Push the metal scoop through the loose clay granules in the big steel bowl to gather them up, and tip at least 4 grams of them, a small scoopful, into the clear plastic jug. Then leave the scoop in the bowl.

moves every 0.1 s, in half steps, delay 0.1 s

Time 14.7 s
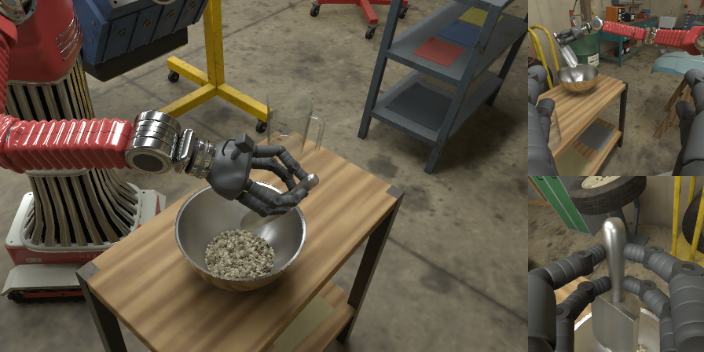C544 R519633380593537501490527404013t518485644i518514645m482512644r482488644e385624399 L470603563482507402402500518126t518574647i518426647m482426647r482574647e424655637

hold
hold
hold
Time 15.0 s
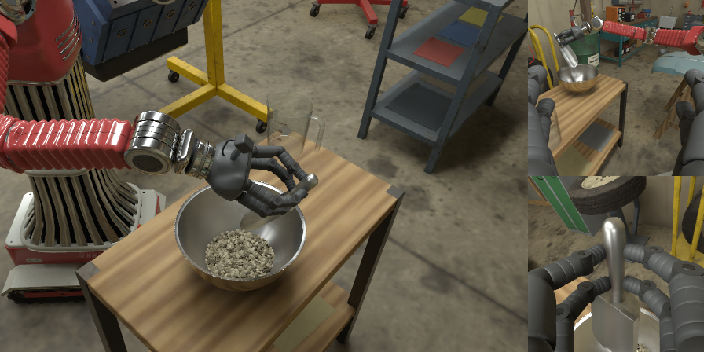C544 R519633380593537501490527404013t518485644i518514645m482512644r482488644e385624399 L470603563482507402402500518126t518574647i518426647m482426647r482574647e424655638

hold
R498498501
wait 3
R496516500499500498500
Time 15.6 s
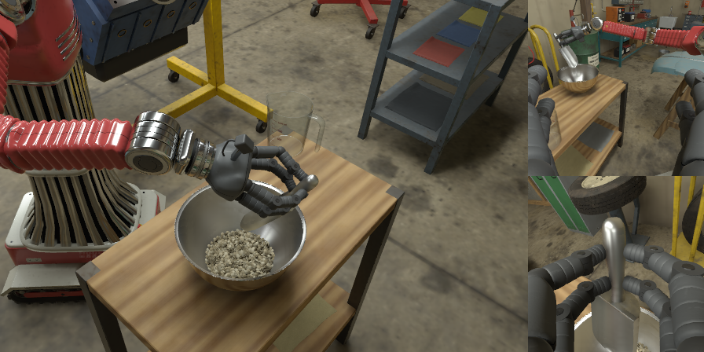C544 R519633380593537501490527404013t518485644i518514645m482512644r482488644e385625399 L470603563482507402402500518126t518574647i518426647m482426647r482574647e424655638

R494542501498498497500
R493572504496498493500
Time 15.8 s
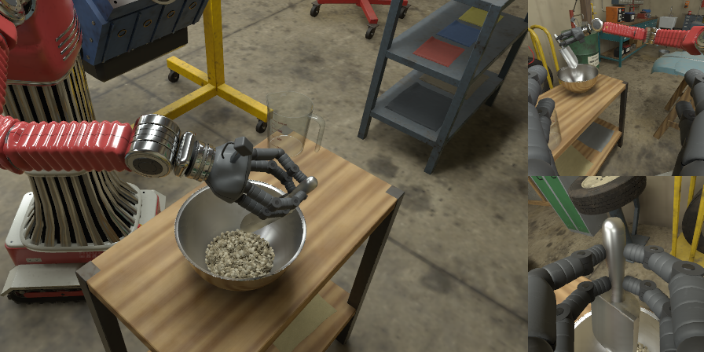C544 R519637381593536501491527404013t518485644i518514645m482512644r482488644e384625398 L470603563482507402402500518126t518574647i518426647m482426647r482574647e424655638

R491588505496500493500
R490598506496500493500
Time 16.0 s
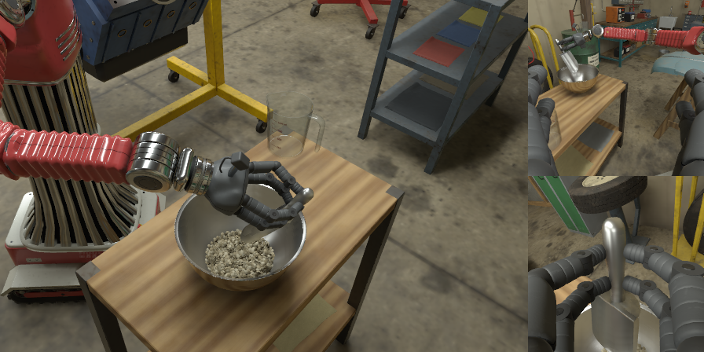C544 R518647381594533501492526404013t518485644i518514645m482512644r482488644e382626398 L470603563482507402402500518126t518574647i518426647m482426647r482574647e424655638

R489592504496500493500
R489578504
